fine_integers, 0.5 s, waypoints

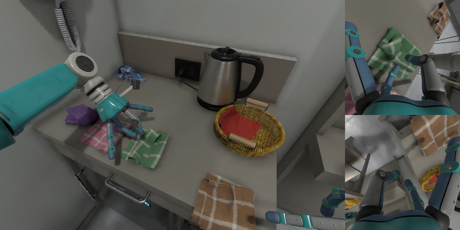R 288 -207 238, 34 4 -94, 94 9 34, 18, tips 0 -15 123, 96 0 109, 0 16 123, -96 0 109. L 448 188 184, -12 -63 -76, -17 -75 64, 21, tips 0 17 123, 96 0 108, 0 -17 123, -96 0 109. Base. Head 13 41. Camera 158 18 533, 73 16 -66, 22 -98 0
28824,-20672,23752,19399,21402,3832,1777,0,-1544,12303,9573,0,10856,0,1573,12294,-9594,0,10886,44767,18810,18414,24289,-2591,-678,2055,0,1686,12336,9604,0,10841,0,-1710,12307,-9602,0,10876,0,0,0,2185,7212

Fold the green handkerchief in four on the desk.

28801,-20671,23761,19397,21401,3835,1813,0,-1541,12307,9591,0,10840,0,1561,12296,-9624,0,10863,44696,18139,19567,24650,-5601,-602,5155,0,3244,12336,9633,0,10815,0,-3255,12305,-9651,0,10870,0,0,1,2207,7221
